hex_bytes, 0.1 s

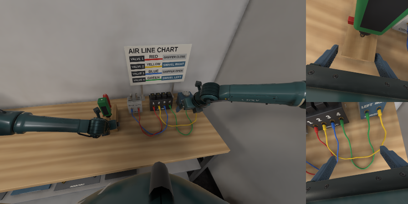R 194 400 409, -7 87 48, 99 0 15, 109. L -257 505 369, -16 79 59, 97 0 26, 90. Base. Camera 562, 0 65 76, 100 0 0

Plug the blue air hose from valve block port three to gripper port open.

8008008008008008000138027FB8518008008002F4800800800
